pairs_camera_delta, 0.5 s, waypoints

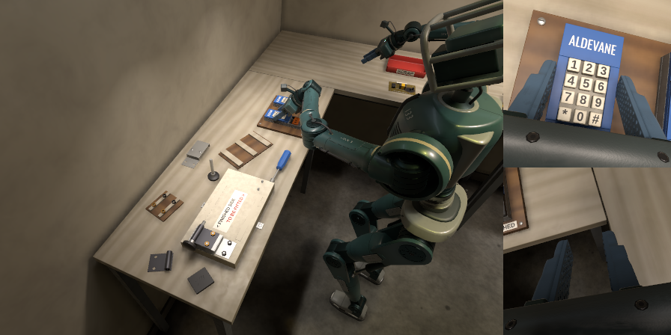R 512 -490 1369, -61 25 76, 47 -66 59, 31. L 120 -242 1370, -58 33 75, 40 -69 61, 59. Base. Camera 894, -1 -68 -74

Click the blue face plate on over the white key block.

R: position x=+0 y=+0 z=+0 | L: position x=+0 y=-1 z=-1 rotation rx=-0.1 ry=+0.1 rz=-0.1 grip=+13 | base forward=+0 left=+0 turn_left=+0.0
